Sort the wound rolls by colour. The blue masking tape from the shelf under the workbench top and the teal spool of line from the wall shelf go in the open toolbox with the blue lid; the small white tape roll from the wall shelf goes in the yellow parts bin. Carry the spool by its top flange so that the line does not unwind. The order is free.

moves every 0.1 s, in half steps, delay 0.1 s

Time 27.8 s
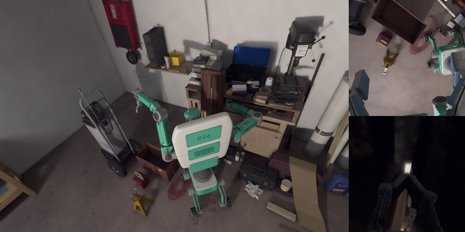C540 R607817687517499599490599502000e645814564 L374763589500600500597500523116e426732527

R468496551503490518500
R471494550503490518500
R471494550502490517500
R471496550502490517500
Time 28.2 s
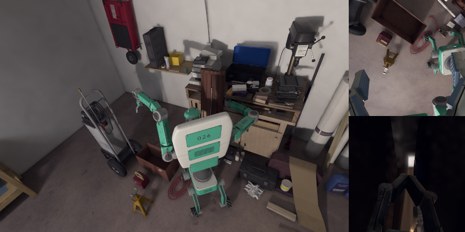C540 R601817698510499600477597503000e639814572 L374763589500600500597500523116e426732527

R469496549503490518500
R470496547503490518500
R472494544503490515500
R479494536502492513500
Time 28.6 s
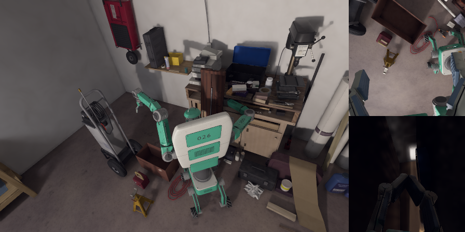C540 R595818709503499600464593502000e632816580 L374763589500600500597500523116e426732527

R486494520
hold
hold
hold
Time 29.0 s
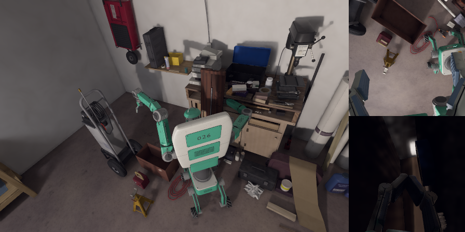C540 R592817715499498600459591502000e628816584 L374763589500600500597500523116e426732526

hold
hold
R499494497
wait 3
R498490515503502499500
R497484533504504500500
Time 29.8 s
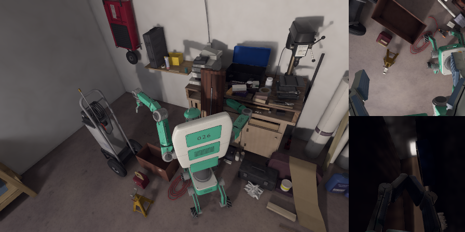C540 R592817715499498600459591502000e628816583 L374763589500600500597500523116e426732526

R494482543504506500500e453512537
R495482541506506501500
R496488539504506500500
R498490538503506499500
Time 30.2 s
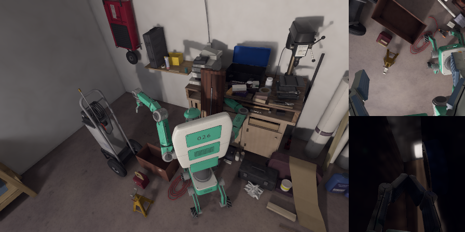C540 R591815724503494600459591507000e621818589 L374763589500600500597500523116e426732526

R497490537
R497494537501504498500
R498494538500504500500
R498496536500504500500
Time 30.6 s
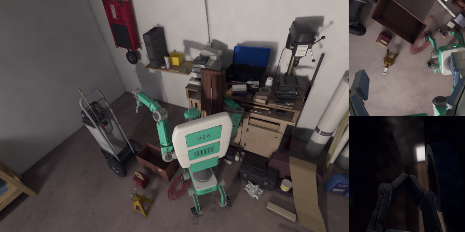C540 R591814733506493600460591509000e611818595 L374763589500600500597500523116e426732526

R498500524497504501500
R497506512496502500500
R501508503495502501500
R498508499495500501500
